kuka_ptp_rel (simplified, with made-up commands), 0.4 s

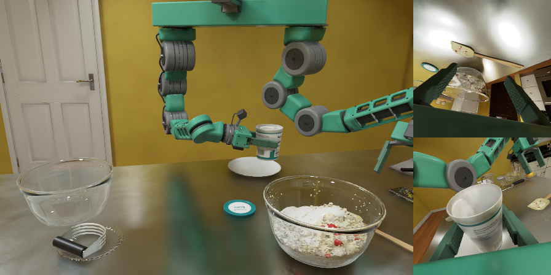R joints -36 -41 41 106 104 -96 138, 152 162 156, -38 90 -20, 92 39 0, 68. L joints 61 -33 82 68 146 160 28, 305 513 142, 42 -34 -84, 62 79 0, 104. Torso joints 418. Base. Camera 1222 274 488, -91 -29 -29, -31 95 0

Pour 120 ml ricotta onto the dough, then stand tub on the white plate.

R: PTP_REL {A1 -2.62, A2 -9.81, A3 -4.03, A4 5.94, A5 2.77, A6 -1.69, A7 -7.96}
R: GRIP(59.4)
L: PTP_REL {A1 -0.01, A2 0.05, A3 -0.01, A4 -0.03, A5 0.01, A6 0.00, A7 0.01}
